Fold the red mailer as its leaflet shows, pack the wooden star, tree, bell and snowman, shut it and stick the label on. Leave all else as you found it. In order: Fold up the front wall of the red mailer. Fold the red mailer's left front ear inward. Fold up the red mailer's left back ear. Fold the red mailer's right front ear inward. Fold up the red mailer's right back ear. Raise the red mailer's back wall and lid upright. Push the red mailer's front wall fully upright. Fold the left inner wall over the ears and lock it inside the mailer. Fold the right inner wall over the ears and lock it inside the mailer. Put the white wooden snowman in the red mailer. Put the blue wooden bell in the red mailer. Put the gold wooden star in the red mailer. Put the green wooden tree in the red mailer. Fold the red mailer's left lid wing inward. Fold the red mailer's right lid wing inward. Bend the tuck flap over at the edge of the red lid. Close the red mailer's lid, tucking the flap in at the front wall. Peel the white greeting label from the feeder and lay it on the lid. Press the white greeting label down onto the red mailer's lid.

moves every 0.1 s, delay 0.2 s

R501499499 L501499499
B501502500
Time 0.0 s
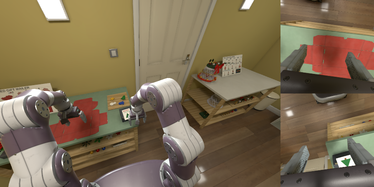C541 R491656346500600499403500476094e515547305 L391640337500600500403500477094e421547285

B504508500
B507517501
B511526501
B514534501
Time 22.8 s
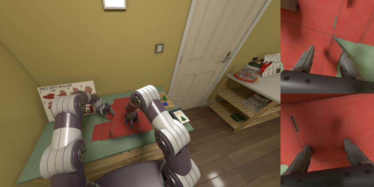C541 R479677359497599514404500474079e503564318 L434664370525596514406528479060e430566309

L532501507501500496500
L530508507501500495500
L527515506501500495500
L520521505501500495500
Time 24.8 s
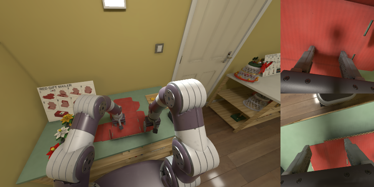C541 R517660334495600500402495479080e527543299 L455677355497599514402500480059e451564307

R506530496
R501521500499500499500
R500507501
hold
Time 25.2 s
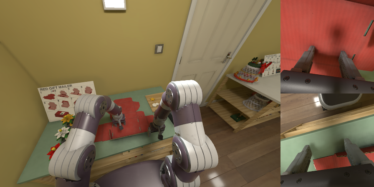C541 R523671330495600497402494479080e530548306 L455678356497599514402500480059e451565308

hold
hold
hold
R498500502
hold
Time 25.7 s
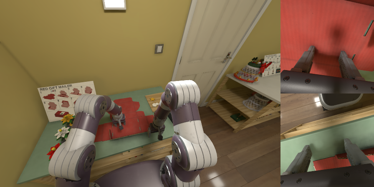C541 R523671330495600497402495479080e529549307 L455678356497599514402500480059e451565308

R499500502
hold
hold
R503500506500499500508 L499511499
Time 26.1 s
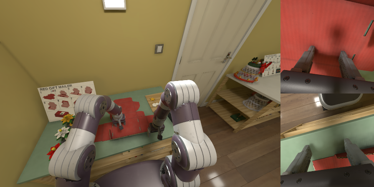C541 R523671331495600497402495479080e529549307 L455678356497599514402500480059e451565308

R505499514 L498511498
R502499524
R497499533 L498511498499500501500
R492500535
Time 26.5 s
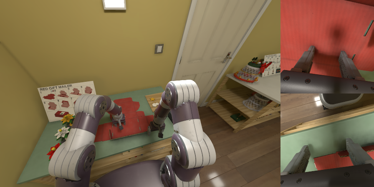C541 R524671335495600497402494478088e530550309 L455678356497599514402500480059e451564308

R487501534
R479500529
R471500522
R466502512
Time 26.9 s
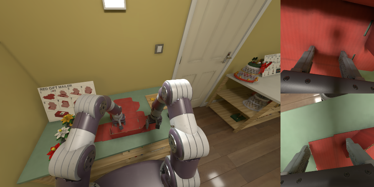C541 R518671350495600497403495478088e527554316 L455678355497599514402500480059e451564308

R465505503
R467508493
R470510484
R477510477
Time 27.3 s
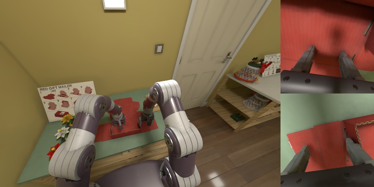C541 R506672352496600497402495478088e521556318 L455678355497599514402500480059e451564308

R484509475
R491505484
R498501496
R506496512
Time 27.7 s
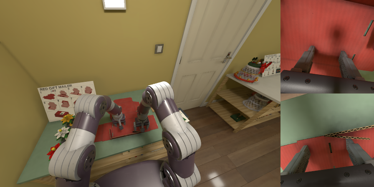C541 R498676343496600498402495479088e514557316 L455678356497599514402500480059e451565308

R513492523
R525488525
R533487523
R525492531501500501500
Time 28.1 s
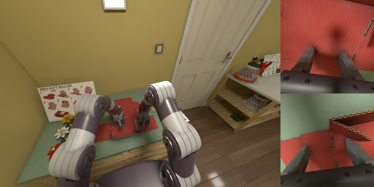C541 R501674349495600497402495479088e516557317 L455678355497599514402500480059e451565308

R510499541503500501500
R494503546504500501500
R481503545505500502500
R473503542505501502500
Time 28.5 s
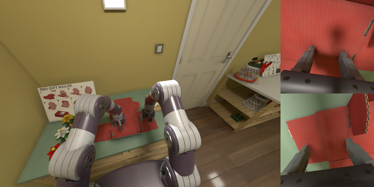C541 R509672363493600499403493478088e522558321 L455678355497599514402500480059e451564308

R470504538504501502500
R477508528503500502500
R486513516
R493513507502500501500
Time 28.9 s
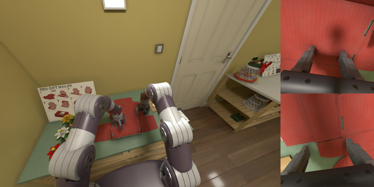C541 R499674380491599504403492479088e518567329 L455678355497599514402500480059e451564308

R497510502
hold
R499503500
hold
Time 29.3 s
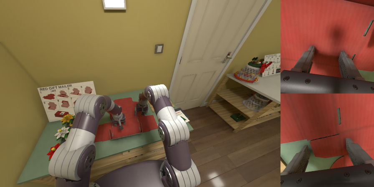C541 R497678383490599506403491478088e516572332 L455678356497599514402500480059e451564308

hold
R495502499 L498512498
R492501499
R490501499
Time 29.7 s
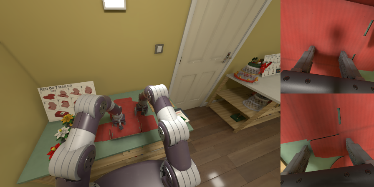C541 R497678383490599507403492479088e516572332 L455678356497599514402500480059e451565308

R492500500
R495499500
R495497500
R495493500
